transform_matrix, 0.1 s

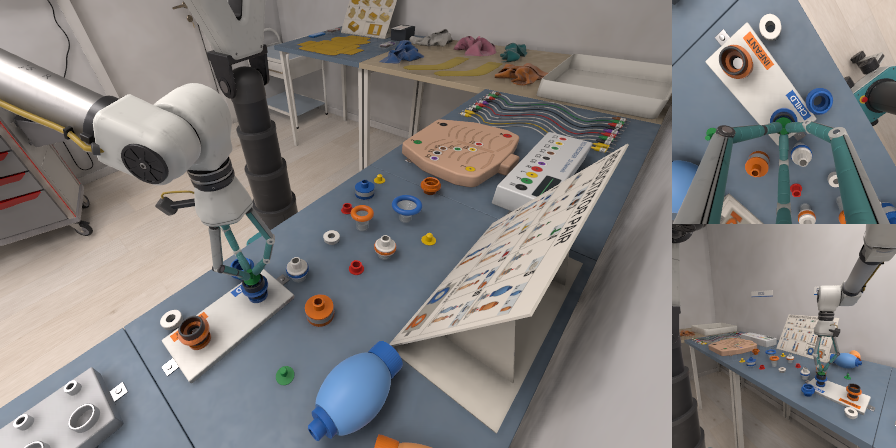R 429 -371 89, 0 0 -100, -34 94 0, 7, tips 0 -10 199, 7 5 199, -9 5 199. Base. Camera 823 -538 540, -52 54 -67, 76 65 -6
matrix: -0.940 -0.341 -0.002 0.429 -0.341 0.940 0.004 -0.371 0.000 0.004 -1.000 0.089; gripper: 0.007; thumb: 0.000 -0.010 0.199; index: 0.007 0.005 0.199; middle: -0.009 0.005 0.199
base: 0.000 0.000 0.000

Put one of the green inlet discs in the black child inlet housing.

matrix: -0.940 -0.342 -0.002 0.429 -0.342 0.940 0.003 -0.370 0.000 0.004 -1.000 0.082; gripper: 0.000; thumb: 0.000 -0.001 0.196; index: -0.005 -0.002 0.194; middle: 0.003 -0.003 0.194
